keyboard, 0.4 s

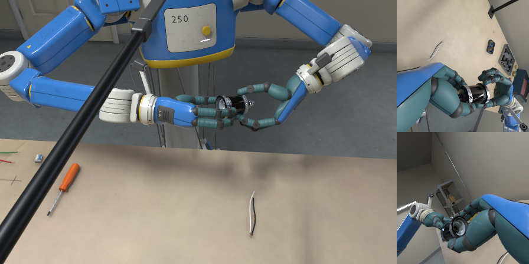R 46 477 560, 89 21 41, 45 -23 -86, 58, tips 15 10 125, 21 84 125, 4 84 125. L 94 486 576, -99 3 13, 3 -87 49, 38, tips 15 -19 124, 21 -71 125, 4 -73 125. Base. Camera 742, 0 70 71, 100 0 0

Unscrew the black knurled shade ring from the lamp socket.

R> i25 e6 j11 x1 L> d1 r1 k12 q3 l5 x15
